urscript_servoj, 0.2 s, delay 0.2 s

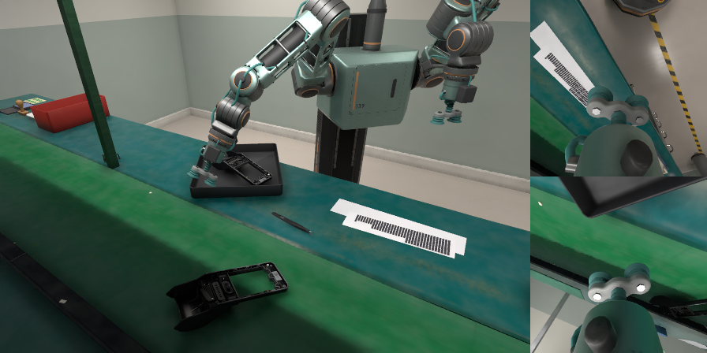R joints 132 5 -58 109 -21 -2 -14, 445 -651 103, 22 -52 -82, 33 84 -44, 40. L joints 140 -10 53 73 59 -60 -7, 528 -37 233, 0 0 -100, 0 100 0, 40. Torso joints 508. Camera 1169 -626 519, -85 17 -50, 21 98 -2
servoj([2.2985, 0.0834, -1.0070, 1.8967, -0.3608, -0.0388, -0.2424]) # right
rq_move(0) # right
servoj([2.4444, -0.1791, 0.9220, 1.2754, 1.0336, -1.0469, -0.1155]) # left
rq_move(0) # left
set_torso([0.508])

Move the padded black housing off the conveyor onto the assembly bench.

servoj([2.1745, 0.1299, -0.9408, 1.6534, -0.3407, 0.0596, -0.2919]) # right
servoj([2.4446, -0.1804, 0.9205, 1.2734, 1.0337, -1.0495, -0.1169]) # left
